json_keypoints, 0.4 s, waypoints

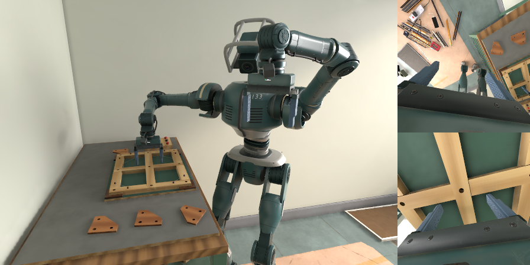R 339 -380 54, -2 -4 -100, 70 -71 1, 102. L 511 234 366, 0 0 -100, 0 -100 0, 110. Base. Camera 1181 438 529, -81 -52 -28, -53 85 -1
{"right": {"points": [341.7, -376.1, 173.9, 295.9, -337.0, 53.4, 382.2, -423.9, 54.7]}, "left": {"points": [510.9, 234.2, 486.5, 511.2, 169.2, 366.5, 511.1, 299.2, 366.5]}, "base": [0.0, 0.0, 0.000]}

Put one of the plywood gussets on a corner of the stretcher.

{"right": {"points": [403.1, -250.9, 211.0, 369.0, -201.8, 90.3, 434.7, -305.1, 91.8]}, "left": {"points": [511.1, 234.2, 486.3, 511.3, 169.2, 366.3, 511.2, 299.2, 366.3]}, "base": [-0.1, -0.1, 0.000]}
